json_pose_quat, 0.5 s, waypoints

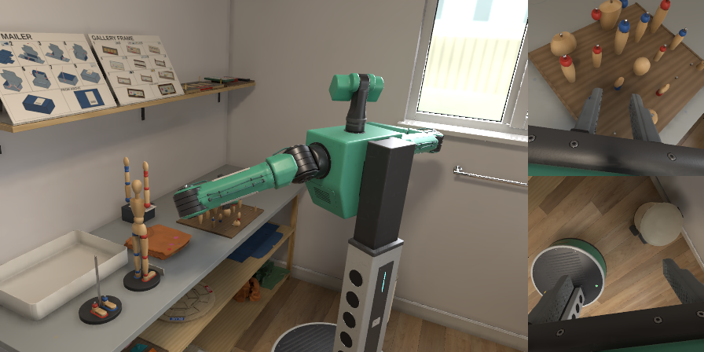R 420 -457 280, 0 0 -100, 0 -100 0, 110. L 570 260 139, 72 -26 -64, -33 -94 1, 33. Base. Camera -911 1171 927, 74 -58 -34, -60 -80 6
{"right": {"position": [0.420, -0.457, 0.280], "rotation": [0.000, -1.000, 0.000, 0.001], "gripper": 0.110}, "left": {"position": [0.570, 0.260, 0.139], "rotation": [0.076, 0.894, -0.151, 0.415], "gripper": 0.033}, "base": [0.000, 0.000, 0.000]}

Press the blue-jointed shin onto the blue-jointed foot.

{"right": {"position": [0.420, -0.458, 0.279]}, "left": {"position": [0.700, 0.164, 0.141], "rotation": [0.073, 0.877, -0.131, 0.456]}}
